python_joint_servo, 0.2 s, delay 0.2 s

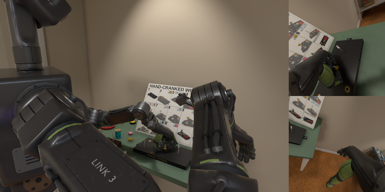R joints 41 76 -29 125 64 -79 42, 433 -332 967, -1 0 -100, 100 1 -1, 96, tips 15 -12 123, 21 106 124, 4 106 125, -13 107 122, -28 104 102. L joints 44 17 -55 101 23 -81 39, 499 2 814, 0 0 -100, -93 36 0, 12, tips 17 -28 106, 18 -65 108, 7 -45 66, -10 -42 58, -22 -41 53. Torso joints 378. Base. Camera 17 -589 1264, 52 82 -24, 85 -53 -1
right.servo_j([0.708, 1.321, -0.501, 2.187, 1.116, -1.380, 0.728])
right.gripper.move(0.096)
right.move_thumb(0.015, -0.012, 0.123)
right.move_index(0.021, 0.106, 0.124)
right.move_middle(0.004, 0.106, 0.125)
right.move_ring(-0.013, 0.107, 0.122)
right.move_little(-0.028, 0.104, 0.102)
left.servo_j([0.760, 0.291, -0.966, 1.761, 0.407, -1.420, 0.675])
left.gripper.move(0.012)
left.move_thumb(0.017, -0.028, 0.106)
left.move_index(0.018, -0.065, 0.108)
left.move_middle(0.007, -0.045, 0.066)
left.move_ring(-0.010, -0.042, 0.058)
left.move_little(-0.022, -0.041, 0.053)
torso.move(0.378)
base.move(0.000, 0.000, 0.000)

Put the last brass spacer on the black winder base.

left.servo_j([0.825, 0.310, -0.903, 1.844, 0.487, -1.542, 0.661])
left.gripper.move(0.015)
left.move_thumb(0.017, -0.027, 0.106)
left.move_index(0.018, -0.068, 0.108)
left.move_middle(0.007, -0.044, 0.072)
left.move_ring(-0.010, -0.040, 0.061)
left.move_little(-0.021, -0.039, 0.058)
